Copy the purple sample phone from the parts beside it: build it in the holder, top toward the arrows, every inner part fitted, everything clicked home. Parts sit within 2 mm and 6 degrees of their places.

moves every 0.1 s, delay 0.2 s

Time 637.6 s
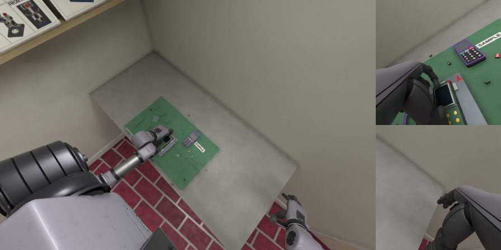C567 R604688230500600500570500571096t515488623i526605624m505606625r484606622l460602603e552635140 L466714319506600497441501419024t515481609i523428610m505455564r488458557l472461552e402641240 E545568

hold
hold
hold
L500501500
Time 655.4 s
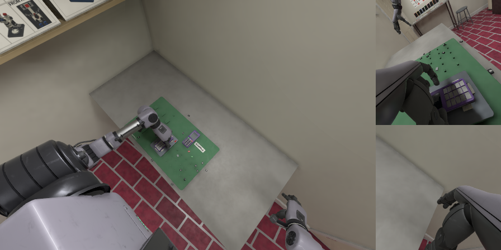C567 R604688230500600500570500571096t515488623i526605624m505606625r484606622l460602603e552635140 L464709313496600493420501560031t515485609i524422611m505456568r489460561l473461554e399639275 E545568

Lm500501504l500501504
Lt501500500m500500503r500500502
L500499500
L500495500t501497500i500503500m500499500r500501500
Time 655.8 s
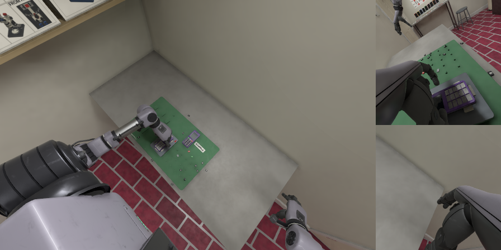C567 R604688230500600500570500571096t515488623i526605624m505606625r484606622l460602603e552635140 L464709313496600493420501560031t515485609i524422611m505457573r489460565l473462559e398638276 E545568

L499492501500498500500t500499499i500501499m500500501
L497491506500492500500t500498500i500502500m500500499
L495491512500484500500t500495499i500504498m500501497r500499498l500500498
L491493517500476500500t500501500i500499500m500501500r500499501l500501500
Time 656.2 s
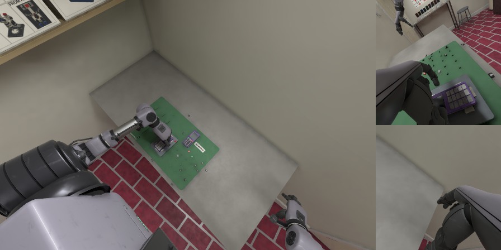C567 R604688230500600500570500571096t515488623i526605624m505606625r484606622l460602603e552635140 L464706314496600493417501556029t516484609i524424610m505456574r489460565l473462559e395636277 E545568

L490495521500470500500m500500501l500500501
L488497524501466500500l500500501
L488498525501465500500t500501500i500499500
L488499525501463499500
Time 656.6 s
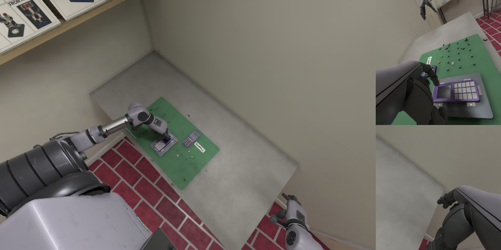C567 R604688230500600500570500571096t515488623i526605624m505606625r484606622l460602603e552635140 L460703323498600492402500519029t516484609i524423610m505457574r489460566l473462560e384627280 E545568

L488500525501463500500
L488501524502464500500
L488502525502464500500
L488503525501463501500
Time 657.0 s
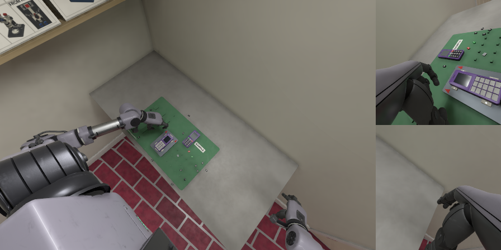C567 R604688230500600500570500571096t515488623i526605624m505606625r484606622l460602603e552635140 L455703334503600493406500466029t516484609i524423610m505456574r489460566l473462559e378622278 E545568

L489503525501463501500
L489505525502463501500
L489507524502465501500
L490508522501467501500
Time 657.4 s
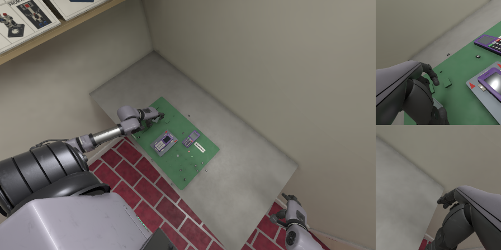C567 R604688230500600500570500571096t515488623i526605624m505606625r484606622l460602603e552635140 L450704344505600495436499423029t516484609i524423610m505456574r489460566l473462559e381627271 E545568

L491510520501471501500
L493514515501478501500
L495516509501485501500
L498514505501492501500
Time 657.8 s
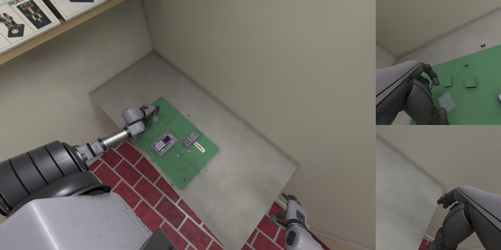C567 R604688230500600500570500571096t515488623i526605624m505606625r484606622l460602603e552635140 L446708353506600498472499404029t516484609i524423610m505456574r489459566l473462559e389634268 E545568

L499508502
L499503500500499501500
L500501500
hold
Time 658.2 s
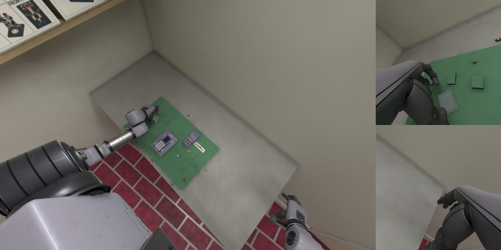C567 R603688230500600500570500571096t515488623i526605624m505606625r484606622l460602603e552635140 L445712354505600499480500402029t516484609i524423610m505456574r489459566l473462559e393637267 E545568

hold
L500509499
L501517499
L502517499
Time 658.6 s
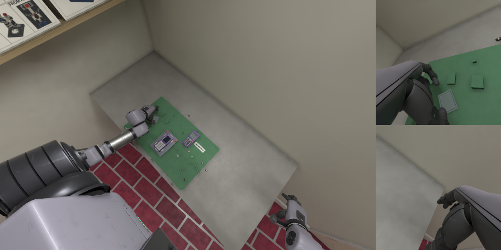C567 R603688230500600500570500571096t515488623i526605624m505606625r484606622l460602603e552635140 L445714354505600499480500402029t516484609i524423610m505456574r489459566l473462559e395638267 E545568

L501511499
L500507500
L499505500
hold
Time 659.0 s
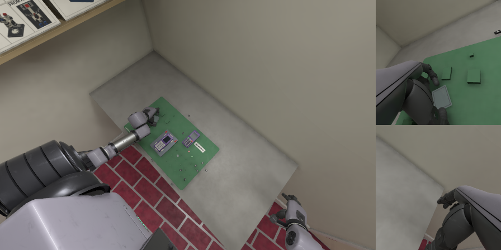C567 R604688230500600500570500571096t515488623i526605624m505606625r484606622l460602603e552635140 L446719354505600499480500402029t516484609i524423610m505456574r489459566l473462559e398640266 E545568

hold
Lt500499500i500501500
Lt500496500i500505500
hold
L500501499
Lt500494500i500505500
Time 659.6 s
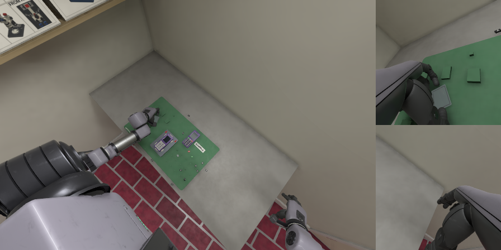C567 R604688230500600500570500571096t515488623i526605624m505606625r484606622l460602603e552635140 L446719354505600499480500402026t516483608i523427609m505456574r489459566l473462559e398640266 E545568

hold
Lt500499500i500501500
L500500500t500497499i500503499m500500498r500500498l500500499
L500496500t500496499i500504499m500500497r500500497l500500497
L500491499t500495499i499505499m500500497
L501480496500501500500m500500497r500500497
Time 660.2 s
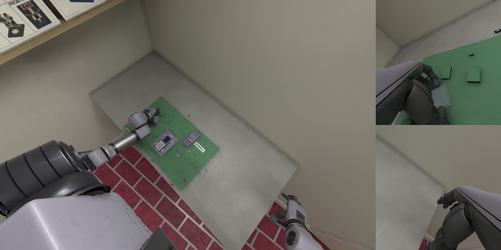C567 R604688230500600500570500571096t515488623i526605624m505606625r484606622l460602603e552635140 L446719354505600499480500402024t515481608i523429609m505456573r489459565l473462559e398640266 E545568

L505471490500503500500t501495499m500500497r500500497l500500498
L514467477500509500500m500500497l500500498
L523470462500514500500m500500497r500500497l500500498
L530481450500518500500
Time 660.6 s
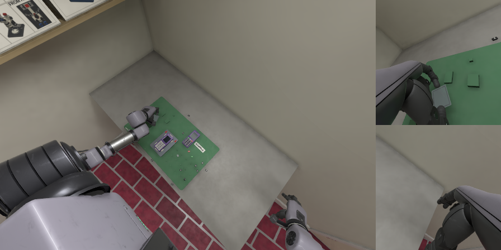C567 R603688230500600500570500571096t515488623i526605624m505606625r484606622l460602603e552635140 L447709351505600499477500403023t515480608i523429610m505456569r489459562l473462556e391636264 E545568

L533492445500520500500i500505498m500500497r500499497l500499498
L532502448499520499500
L527510457499517499500
L518517470499512499500
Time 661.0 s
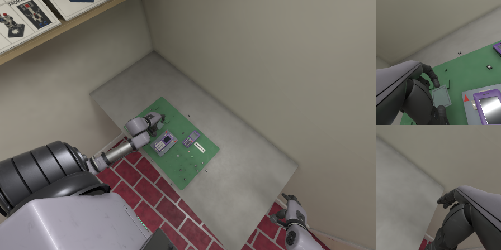C567 R604688230500600500570500571096t515488623i526605624m505606625r484606622l460602603e552635140 L460702330504600498452500412023t516480609i523429610m505456566r488459558l473462553e395638247 E545568

L512520480500508500500m500499499r500499499l500499499
L506518490
L502513497
hold
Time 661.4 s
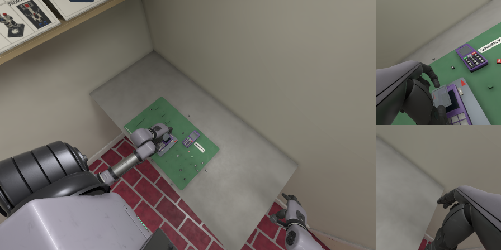C567 R604688230500600500570500571096t515488623i526605624m505606625r484606622l460602603e552635140 L467709318504600498439500421023t516480609i523429610m505456565r488458557l473461552e402641238 E545568

hold
hold
hold
hold
L500501500
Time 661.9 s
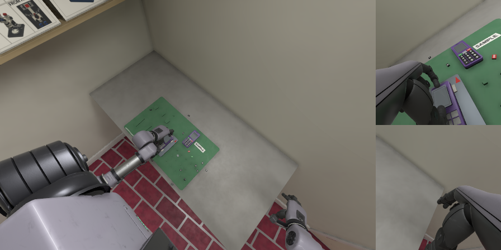C567 R604688230500600500570500571096t515488623i526605624m505606625r484606622l460602603e552635140 L467712318504600497439500421024t516480609i523429610m505455564r488458557l472461552e403641239 E545568

L501501500
hold
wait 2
L500500499499500498500
L500501499498500497500
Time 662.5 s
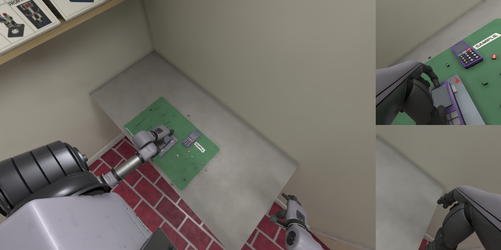C567 R604688230500600500570500571096t515488623i526605624m505606625r484606622l460602603e552635140 L467712318504600497439500421024t516480609i523429610m505455564r488458557l472461552e403642239 E545568

L499502499
L500503500500500499500
L500503500
L500501500
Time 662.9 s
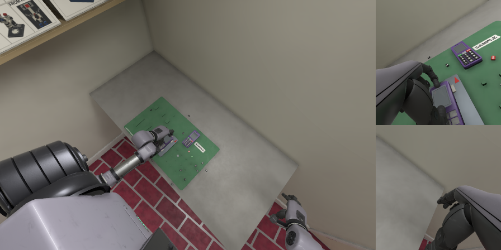C567 R604688230500600500570500571096t515488623i526605624m505606625r484606622l460602603e552635140 L467713318507600496439501421024t516480609i523429610m505455564r488458557l472461552e402641239 E545568

hold
hold
Lt500498500i500503499
Lt501500500i500501500
Lt500501500i500499500
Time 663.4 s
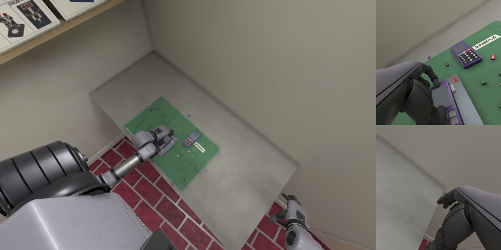C567 R604688230500600500570500571096t515488623i526605624m505606625r484606622l460602603e552635140 L467713318507600496439501421024t516480609i523429610m505455564r488458557l472461552e402641239 E545568

hold
Lt500502500i500498500
Lt500502500i500498500
Lt500505500i501495500m500500501
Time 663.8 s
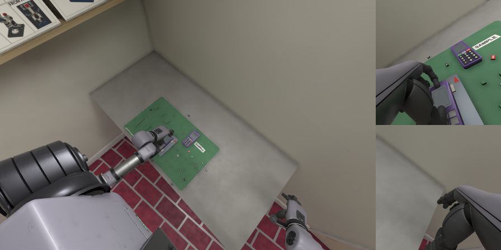C567 R604688230500600500570500571096t515488623i526605624m505606625r484606622l460602603e552635140 L467713318507600496439501421025t516481609i523428610m505455564r488458557l472461552e402641239 E545568

Lt500503500m500501505r500502504l500501504
Lm500500506r500501505l500502505
Lm500500506r500501505l500502505
L500498500t500499500m500501505r500501505l500501504
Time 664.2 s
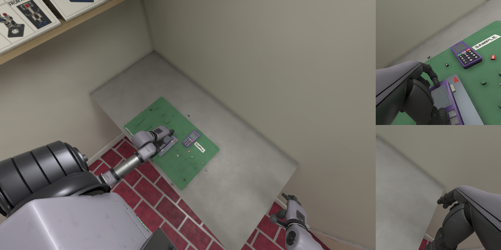C567 R604688230500600500570500571096t515488623i526605624m505606625r484606622l460602603e552635140 L467713318507600496439501421031t516485609i524423610m505456568r488459560l473462555e402641239 E545568

L500495500m500501504r500501504
L500494500
Lr500500502l500500501
hold
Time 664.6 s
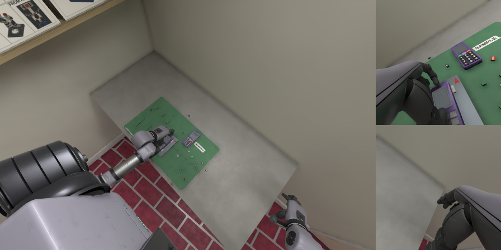C567 R604688230500600500570500571096t515488623i526605624m505606625r484606622l460602603e552635140 L467711318507600496439501421030t516484609i524423610m505457574r489460565l473463559e401641239 E545568

hold
L500501500500500501500t500497500i500503500
L500501501501500503500t500494500i500506500
L500503501t500491500i499509500
L500504500t500489500i499511500
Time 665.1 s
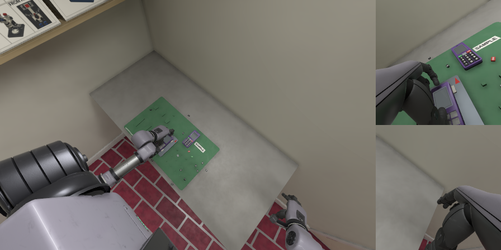C567 R604688230500600500570500571096t515488623i526605624m505606625r484606622l460602603e552635140 L467712318505600496439500421026t516482609i523425610m505457574r489460566l473463559e402641239 E545568

L500504500t500491500i500506500
L500502500t500493500i500506500
L500501500t500505500i500502499
L500502500t500504499i500505498m500500498r500500498l500500498
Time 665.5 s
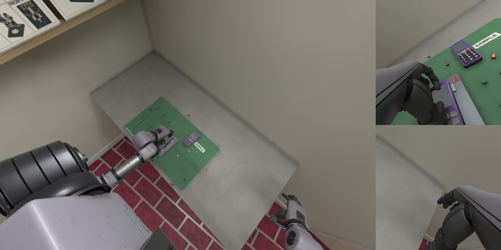C567 R604688230500600500570500571096t515488623i526605624m505606625r484606622l460602603e552635140 L467713318504600497439500421010t516471609i523435610m505457574r489460566l473463559e403642239 E545568

Lt500502499i500505498m500500497r500500497
L500502499m500500497l500500497
L499502499t500498500i500503500m500500497r500500497
L500503500t500498500i500502500m500500497r500500497l500500498
